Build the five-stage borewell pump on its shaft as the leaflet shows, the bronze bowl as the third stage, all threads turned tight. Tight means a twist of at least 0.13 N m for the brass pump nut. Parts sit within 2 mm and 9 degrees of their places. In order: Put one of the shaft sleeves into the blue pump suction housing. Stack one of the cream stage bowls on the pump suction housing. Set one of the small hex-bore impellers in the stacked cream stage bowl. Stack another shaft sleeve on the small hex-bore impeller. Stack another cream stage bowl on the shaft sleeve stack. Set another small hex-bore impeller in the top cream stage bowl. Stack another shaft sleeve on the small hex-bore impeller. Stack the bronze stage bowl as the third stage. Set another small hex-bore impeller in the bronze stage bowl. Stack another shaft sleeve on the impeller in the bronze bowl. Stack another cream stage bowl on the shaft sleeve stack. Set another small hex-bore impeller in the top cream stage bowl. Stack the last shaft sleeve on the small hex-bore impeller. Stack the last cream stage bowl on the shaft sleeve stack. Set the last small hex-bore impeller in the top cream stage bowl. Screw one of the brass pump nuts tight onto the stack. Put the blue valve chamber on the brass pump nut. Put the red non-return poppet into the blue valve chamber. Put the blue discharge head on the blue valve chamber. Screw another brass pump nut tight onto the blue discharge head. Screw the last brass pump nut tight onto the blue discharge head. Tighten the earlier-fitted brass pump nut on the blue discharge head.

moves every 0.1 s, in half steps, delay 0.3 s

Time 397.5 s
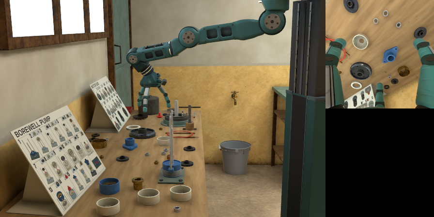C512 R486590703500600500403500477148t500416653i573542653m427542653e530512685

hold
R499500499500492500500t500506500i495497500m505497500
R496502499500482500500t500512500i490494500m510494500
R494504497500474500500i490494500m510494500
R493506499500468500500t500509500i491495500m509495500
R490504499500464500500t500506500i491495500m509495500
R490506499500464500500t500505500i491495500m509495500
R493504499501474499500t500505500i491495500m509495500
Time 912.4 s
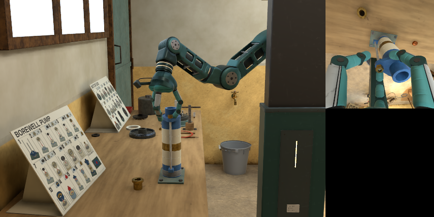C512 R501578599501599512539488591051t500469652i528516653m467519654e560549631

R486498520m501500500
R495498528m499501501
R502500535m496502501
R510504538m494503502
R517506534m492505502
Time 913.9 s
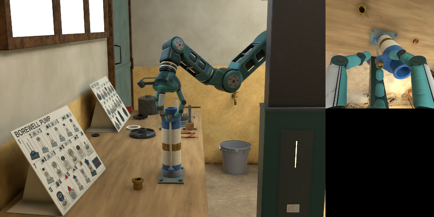C512 R504578599501599512539489591047t500469652i528516653m472516653e563552632

R482498496
R480500486
R481500473
R479500473m505497499
R476498485
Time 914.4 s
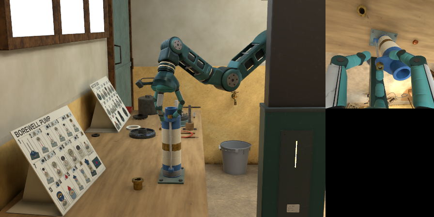C512 R503578599501599512539488591048t500469652i528516653m471517653e561550632

R480500503m506497498
R486500517m501499500
R495500528
R503500537m498501501
R512502540m495503501
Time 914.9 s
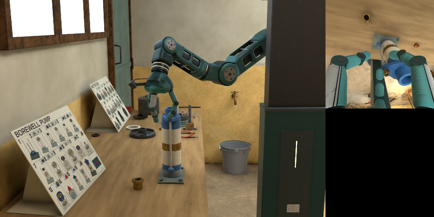C512 R497578594501599512539488591046t500469652i528516653m473515653e558545629

R517506534m492504502
R524506518m491505503
R527502498m493504502
R517500480m499500500
R504500470
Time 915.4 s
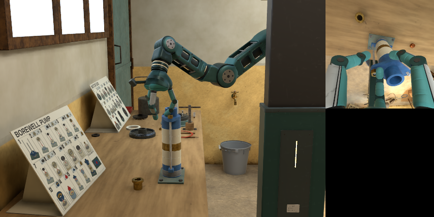C512 R497577602501599512540489591044t500469652i528516653m476514651e559548634

R496500468m503498499
R491498466
R483498472m508496498
R477500483m509495498
R479500502m507496498
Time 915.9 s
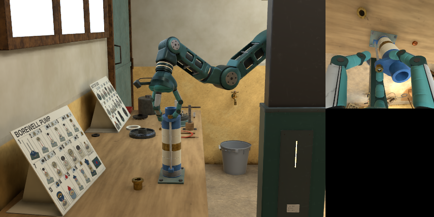C512 R501578598501599512539488591051t500469652i528516653m467519654e560549631

R485498518m501499500
R496500530m498501501
R503500534m497502501
R510504535m494503502
R516506532m492504503
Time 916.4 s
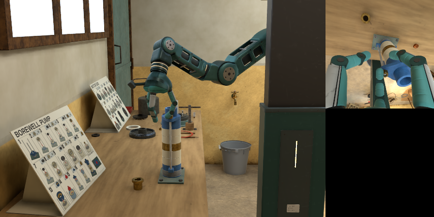C512 R496578595501599512539489591044t500469652i528516653m476514651e558544630

R524504518m491505503
R527502498m492505502
R517500480m499501500
R504500467m502499499
R497500466
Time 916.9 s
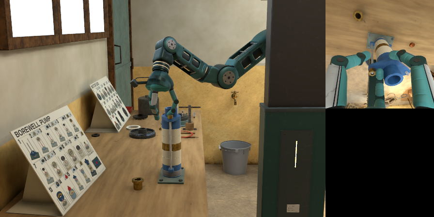C512 R499578603501599512539489591046t500469652i528516653m473516653e560549634

R491500466m505497499
R483500475m507496498
R477498486m508495498
R480500503m506497498
R485498518m501499500
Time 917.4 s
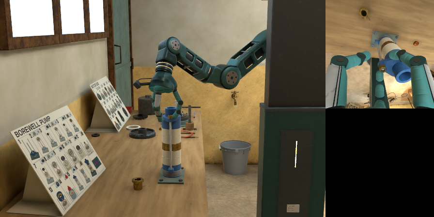C512 R501578597501599512539488591050t500469652i528516653m467519654e560548630

R495500528m498501501
R503500534
R510504535m495503502
R516504532m493504502
R524504518m491505503
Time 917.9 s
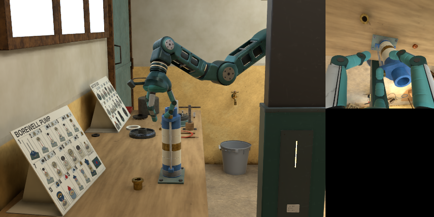C512 R496577597501599512539489591043t500469652i528516653m477513651e558545631

R527502498
R517500480m499501500
R504500467m502499499
R496500465
R491500466m505497499
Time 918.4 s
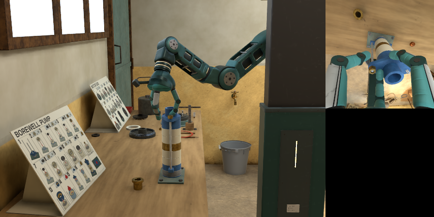C512 R500578603501599512539489591048t500469652i528516653m471517653e560550634

R483500475m507496498
R477498486m508495498
R480500503m506496498
R486500517m501499500
R495500528m499501501
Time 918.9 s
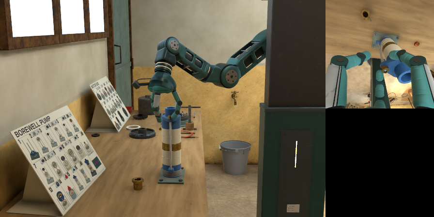C512 R500578595501599512539488591048t500469652i528516653m470517653e560546629

R503500534m497502501
R510502535m495503502
R516504532m492504502
R524504518m491505503
R528502500
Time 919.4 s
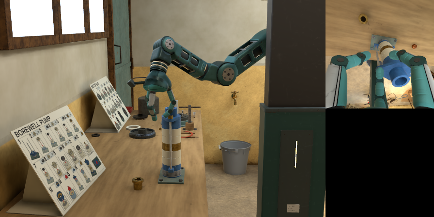C512 R496577598501599512539489591042t500469652i528516653m478513651e558546632

R530500481m499500500
R528500474m502499499
R517500483
hold
hold
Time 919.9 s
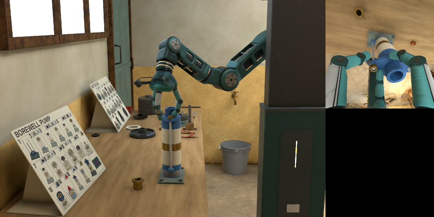C512 R502578601501599512539489591048t500469652i528516653m471517653e561551633

hold
R490500499
R480500494
R480500483
R483498475
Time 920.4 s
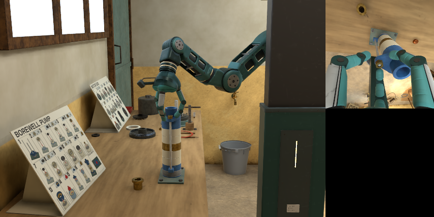C512 R504578599501599512539489591047t500469652i528516653m472516652e563552632

R480500475m505497499
R476500485
R479500502m506497499
R486498517m501499500
R496500530
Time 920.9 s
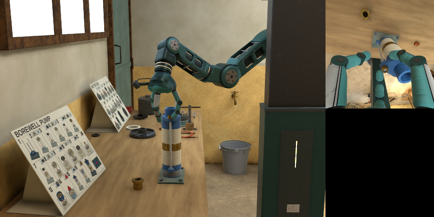C512 R500578595502599512539488591050t500469652i528516653m468518653e560546629

R503500537
R510504535m496503501
R517504531m493504502
R523504517m492505503
R527502498m495503502
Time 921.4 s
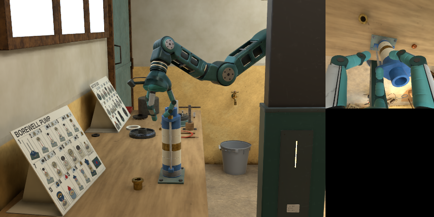C512 R496577599501599512539489591042t500469652i528516653m478513651e558546632

R517500480m499500500
R503500469m502499499
R496500468
R493498465m505497499
R483498472m507496498
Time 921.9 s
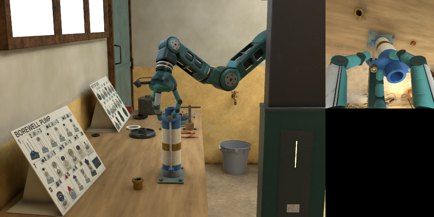C512 R501578601501599512539489591048t500469652i528516653m471517653e561550633

R477500483m508495498
R479502502m506496498
R485498518m501499500
R496498530m499501501
R503500534
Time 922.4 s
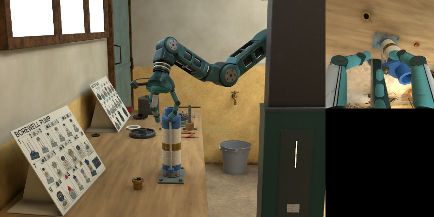C512 R498578594501599512539488591046t500469652i528516653m473516652e559545629

R510504535m495503502
R516504532m493504502
R523504517m492505502
R524502498m494503501
R517500480m499500500
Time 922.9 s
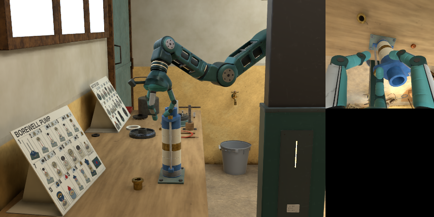C512 R496577600501599512539489591042t500469652i528516653m479512651e558547633

R505500469m501499500
R497498466
R491498463m505497499
R481500470m508495498
R477500486m507496498
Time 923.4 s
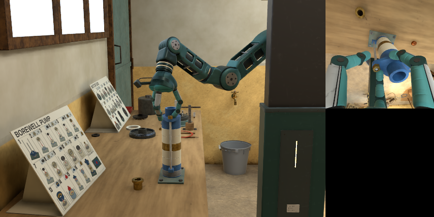C512 R501578600501599512539488591050t500469652i528516653m469518654e561550632

R480500503m505497498
R485498518m501500500
R496500530m499501501
R503500534
R510504535m495503502
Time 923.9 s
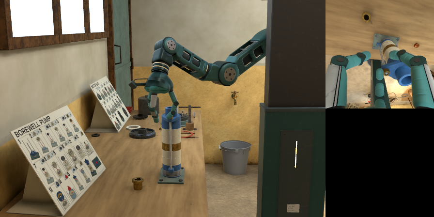C512 R497578594501599512539488591045t500469652i528516653m474515652e558545629

R517504531m493504502
R523502514m492505502
R527502498
R530500484m499500500
R528500474m502499500
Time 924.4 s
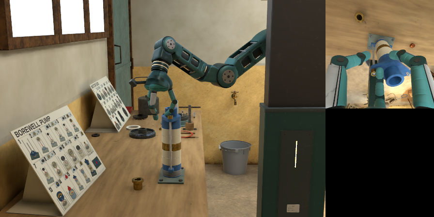C512 R498578602501599512539489591044t500469652i528516653m476514652e559548634

R515500482
R506500494
hold
hold
R500466500t500502501i497498500m504498500
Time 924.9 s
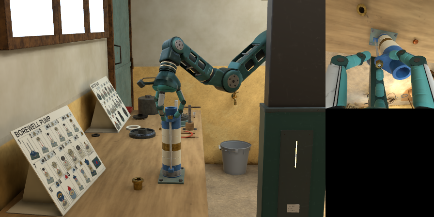C512 R504578599501599512539489591047t500469652i528516653m472516653e563552632

R497434503500502500500t500504501i495497500m505497500
R476438519497512500500t500504500m506497499
R455464540492524500500t500501499i498499499m502499499
R444494563492528500500t500505499i494497498m506496498
R441516580493528501500t500502500i498499500m501499500
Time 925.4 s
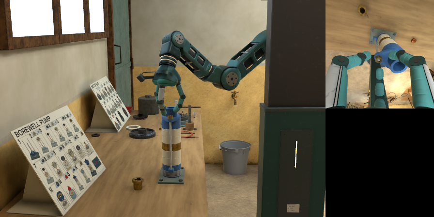C512 R504573599501599512539489591044t500470652i526515653m474515653e560548631

R448532587494526503500t500502499i497498499m503498499
R458542588494522503500t500506498i492495497m508496497
R465548589497520503500t500500501i500500501m499501501
R471550592499520501500t500500501
R478552593499522501500m495503502
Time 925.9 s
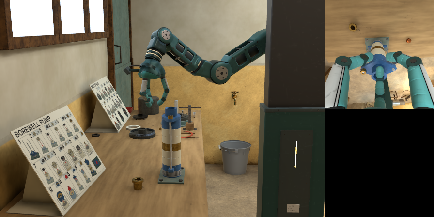C512 R490570616503600505561495579031t500475652i521512652m480511652e554545642

R481550593499522501500
R485550595499520501500i501501500
R491550595500520503500
R496550595500520503500
R501550593500520503500
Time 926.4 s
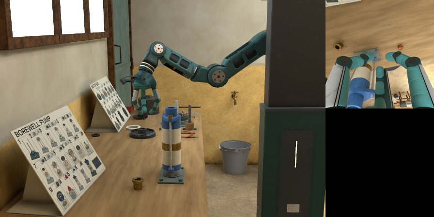C512 R482584642503600502575497566031t500476652i520512653m480512652e555550656

R505550595500520503500
R511552595499522501500
R515550593499522501500
R518548588501520501500
R517542576501518501500
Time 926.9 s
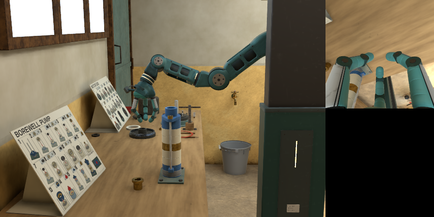C512 R481598668501600500587499550032t500476652i521512653m479512652e560555668

R517534559501514501500
R512518534501508501500
hold
hold
hold
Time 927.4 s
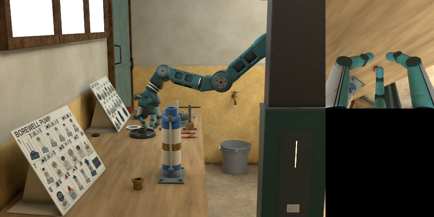C512 R486610690500600500594500534032t500476652i521512653m479512652e565559678

R500500500
B505500499
B515500499
B526500498
B536500496
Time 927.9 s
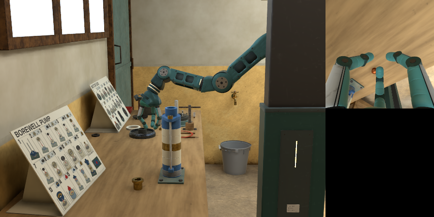C512 R486611691500600500595500532032t500476652i521512653m479512652e566559678

B545500495
B553500494
B558500494
B562500493
B565499493
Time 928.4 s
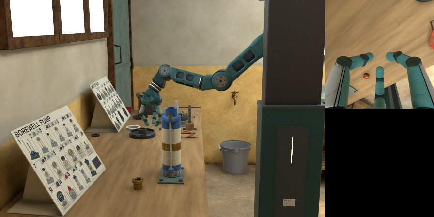C512 R487611708500600500595500532032t500476652i521512653m479512652e567559694

B567499493
B566500494
B563500495
B559500493
B553500494
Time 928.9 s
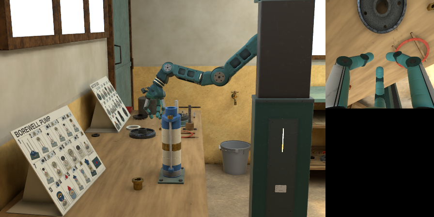C512 R491611742500600500596500529032t500476652i521512653m479512652e571559730

B545500495
B536500496
B527500497
B516500499
B506500500
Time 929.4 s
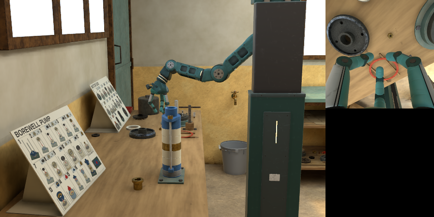C512 R496611780500600500596500527032t500476652i521512653m479512652e574559762

hold
hold
hold
hold
hold
